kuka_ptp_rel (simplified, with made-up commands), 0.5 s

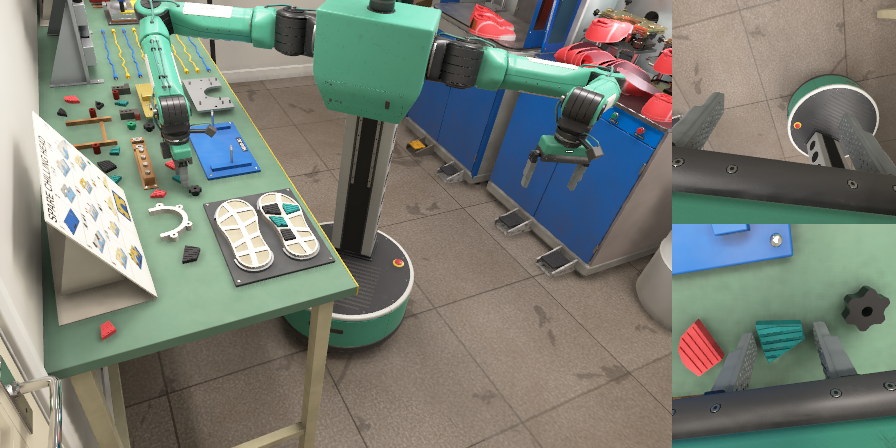R joints 96 79 -116 117 82 -71 -93, 450 -434 876, 0 0 -100, 74 67 0, 55. L joints 104 103 -92 125 -86 101 -141, 346 527 1054, 0 0 -100, 29 -96 0, 110. Torso joints 646. Base. Camera 1475 225 1700, -76 -15 -63, -27 96 9

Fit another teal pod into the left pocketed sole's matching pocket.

R: PTP_REL {A1 0.52, A2 0.34, A3 0.57, A4 0.25, A5 0.55, A6 -1.01, A7 -0.23}
R: GRIP(27.9)
